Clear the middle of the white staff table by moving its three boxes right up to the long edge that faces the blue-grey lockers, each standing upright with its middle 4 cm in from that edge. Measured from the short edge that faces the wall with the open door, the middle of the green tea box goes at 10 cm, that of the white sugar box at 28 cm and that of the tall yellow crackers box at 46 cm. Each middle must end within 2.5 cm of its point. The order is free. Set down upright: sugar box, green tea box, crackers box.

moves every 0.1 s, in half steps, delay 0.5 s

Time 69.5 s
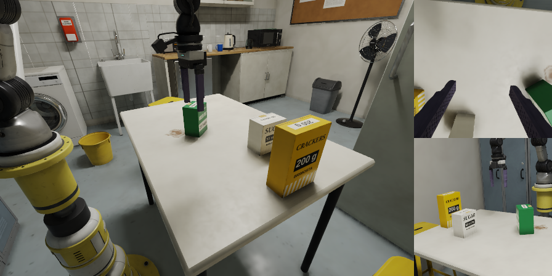C529 R488543378500600500451500587080e427444361

hold
R517498493501500497500
R541494484503500494500
R565492473507500492500
R582490466508500489500
R592488463507500487500
R593486462507500487500
R594488459507500487500
R595488461506500485500
R593488462506500485500
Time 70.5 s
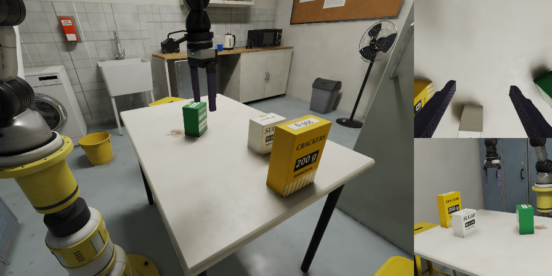C529 R501541373506600504451499587080e433447358

R593486462508500486500
R593488462508500486500
R593488462506500485500
R586492466506500485500
R577500469507500487500
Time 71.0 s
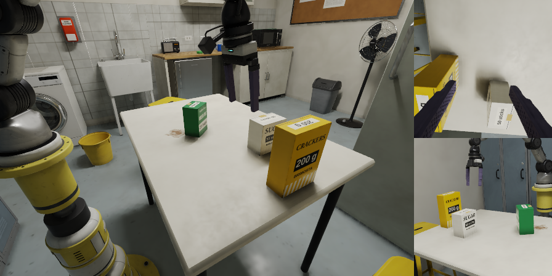C529 R527537362517598510451500587080e446456352

R558510477507500487500
R540518485506500490500
R521516493503502494500
hold
R500502500501500497500
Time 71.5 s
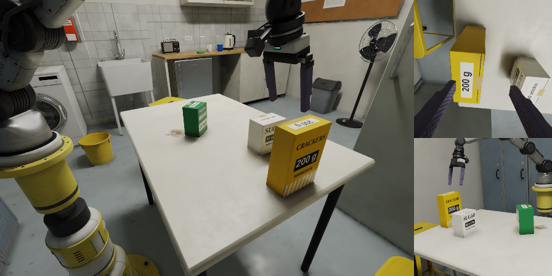C529 R550535352529594516451500587080e460470345

R500500500
R500500500
R500510500
R497526499
R497538499
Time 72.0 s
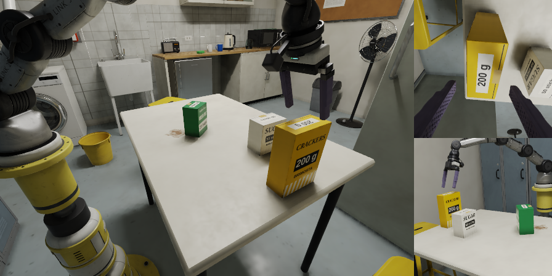C529 R556538350534592519451500587080e462474343

R497546499
R500550500
R500548500
R500542500
R500534500
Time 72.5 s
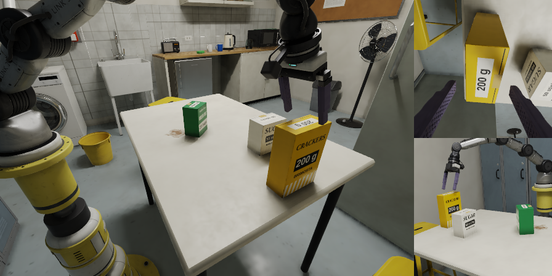C529 R555543350534592519451500587080e462474343

R500522500
R500510500
hold
hold
R500500500500500500493
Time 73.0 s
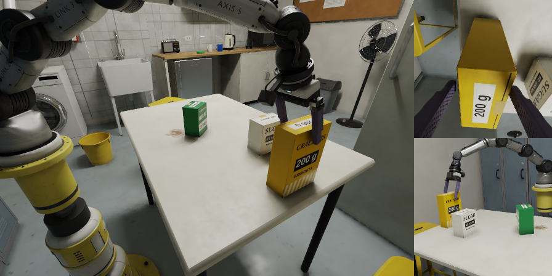C529 R555555350534592519451500587080e464478343

hold
R500500500500500500493
R500500500500500500493
R500498500500500500493
R500498500500500500493
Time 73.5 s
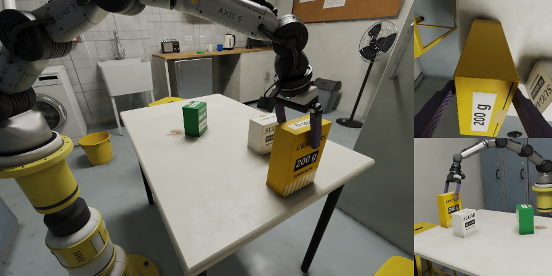C529 R555556350534592519451500587076e464479343

R500500500500500500493
hold
R500500500500500500493
hold
hold
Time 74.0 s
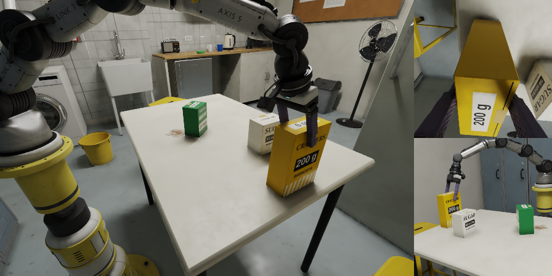C529 R555556350534592519451500587060e464479343

R498480501500498500500
R497448502500496500500
R476426511499486498500
R439432527500472500500
R411452538502464499500
R400474542502462499500
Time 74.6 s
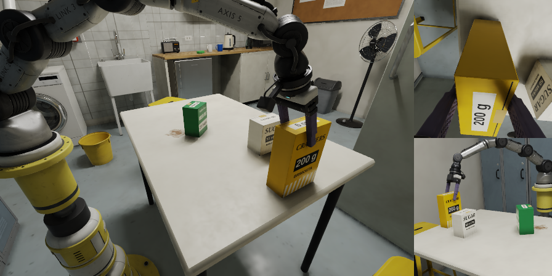C529 R555556350533592519451500587059e464478343

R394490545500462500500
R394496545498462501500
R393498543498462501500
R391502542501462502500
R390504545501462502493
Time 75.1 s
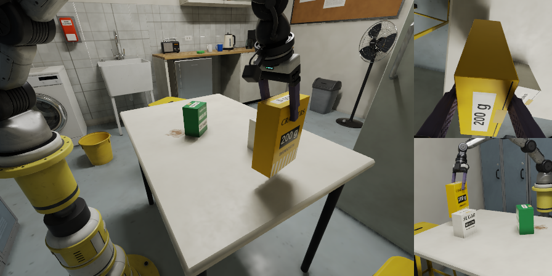C529 R538541358528592527431500572059e451461345

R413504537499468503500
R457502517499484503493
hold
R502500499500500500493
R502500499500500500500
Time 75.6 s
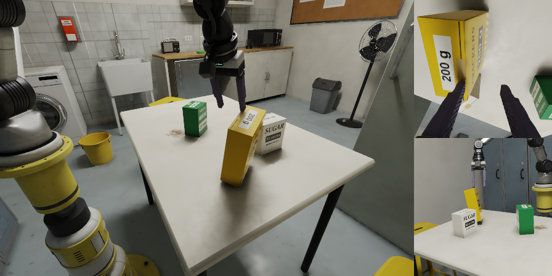C529 R509541370518592535410501543046e433448348

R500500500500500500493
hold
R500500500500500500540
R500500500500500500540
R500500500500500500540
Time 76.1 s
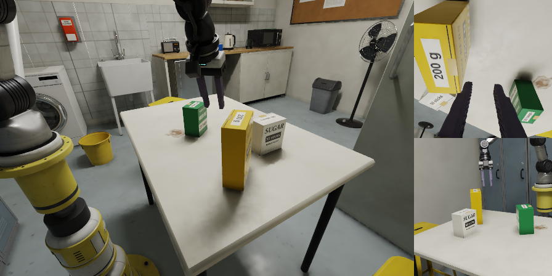C529 R503541372514592536407500537032e431447349

R500500500500500500539
hold
hold
hold
hold
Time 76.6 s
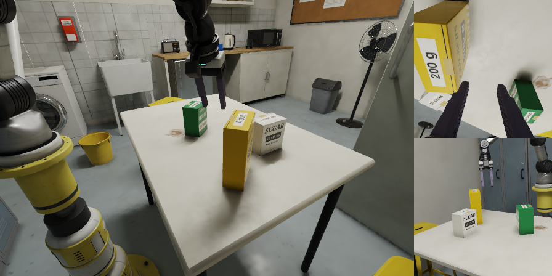C529 R503541372514592536407500537056e431447349

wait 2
R506484494491500505500
R517468489482498508500
R533470477475498509500
R549484468474498510500
R555496467474498510500
R552504469474498510500
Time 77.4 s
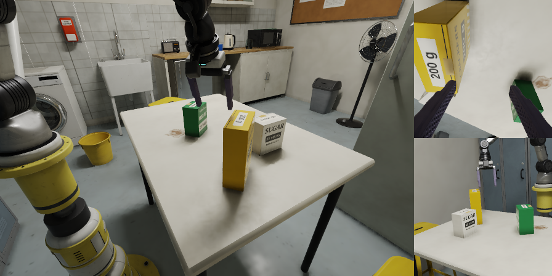C529 R503541372514592535407500537080e431447350

R542514472474498510500
R530524479477498508500
R517534489488500502500
R505542497
R500546500
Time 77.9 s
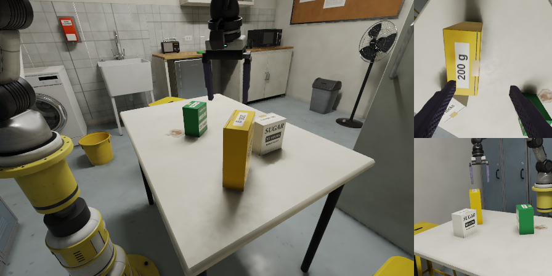C529 R514535365505599513406500535080e443454353

R500546500500500500500
R500546500
R500544500
R500538500
R500530500
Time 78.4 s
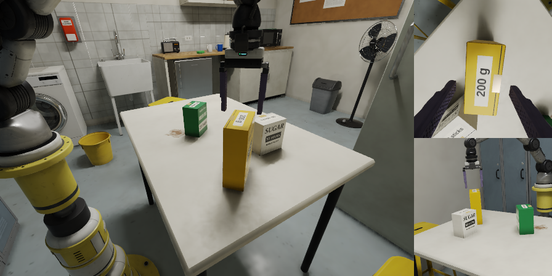C529 R520544361500600500406500534080e450461355

R500516500
hold
hold
hold
R500500500500500500493
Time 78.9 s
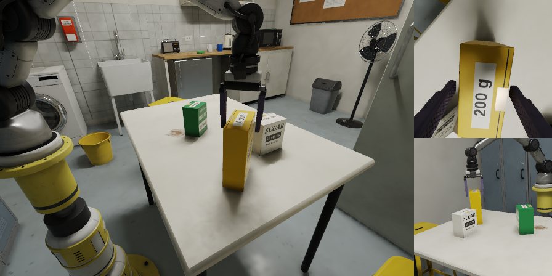C529 R520555361500600500406500534080e453465355

hold
R500500500500500500493
R500500500500500500493
R500500500500500500493
R500500500500500500493
R500500500500500500493
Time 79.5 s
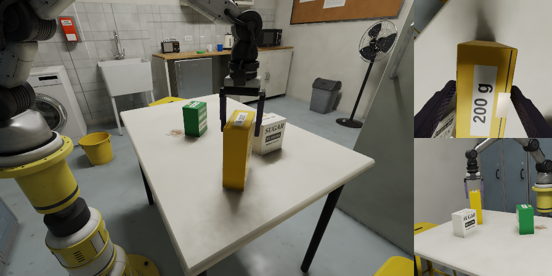C529 R520557361500600500406500534073e453465355

hold
R500500500500500500493
hold
R498484501
R498456501500498500500
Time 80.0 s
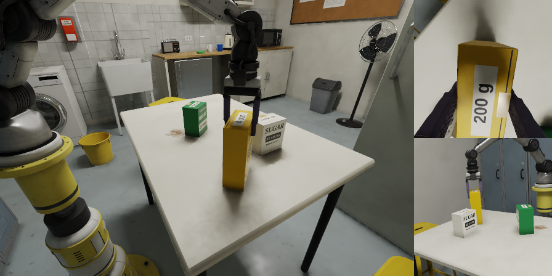C529 R520557361500600500406500534059e453465355

R484432509499492498500
R454430523499482498500
R425448534500476500500
R412470540501474502500
R407488542501474502500
R405494543500474500500
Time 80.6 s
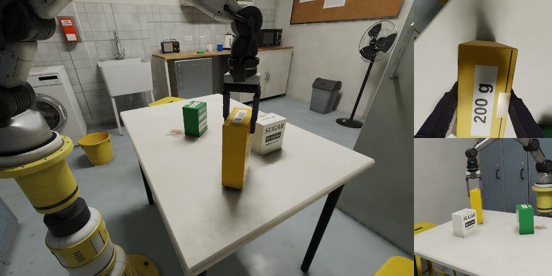C529 R519551361500600500406500533059e450461355

R402496543500474500500
R402498543501476502500
R405498543501476502500
R405498543501474502500
R403498544498474501500
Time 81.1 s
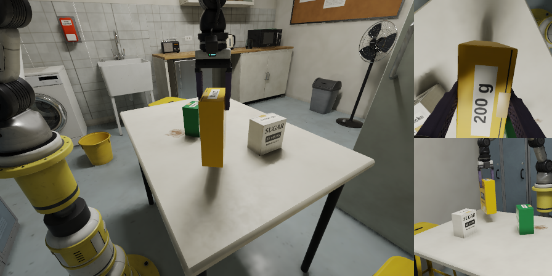C529 R498542371500600500401500511059e431447359

R402498543498476501500
R404498542501476502500
R405502543501474502500
R412512540501474502500
R425524534501474502500
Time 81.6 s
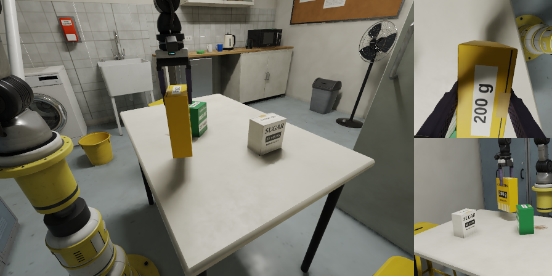C529 R471542383500600500401501486059e412439361

R445532524501476502500
R468534513500480500500
R486526508500488500500
R495512503
hold
